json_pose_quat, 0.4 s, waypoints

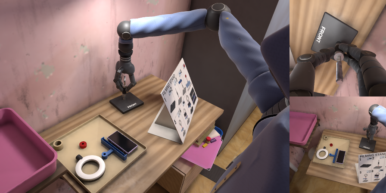R 870 -360 109, 0 -1 -100, 96 26 0, 11, tips 0 -18 177, 15 12 177, -15 18 178. Base. Camera 120 462 851, 48 -66 -58, -77 -63 8
{"arm": {"position": [0.870, -0.360, 0.109], "rotation": [0.001, 0.606, 0.795, -0.003], "gripper": 0.011, "thumb": [0.000, -0.018, 0.177], "index": [0.015, 0.012, 0.177], "middle": [-0.015, 0.018, 0.178]}, "base": [0.000, 0.000, 0.000]}

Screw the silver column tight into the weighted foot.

{"arm": {"position": [0.872, -0.360, 0.111], "rotation": [0.000, 0.574, 0.819, -0.004], "gripper": 0.012, "thumb": [0.000, -0.020, 0.177], "index": [0.015, 0.014, 0.177], "middle": [-0.015, 0.020, 0.178]}, "base": [0.000, 0.000, 0.001]}
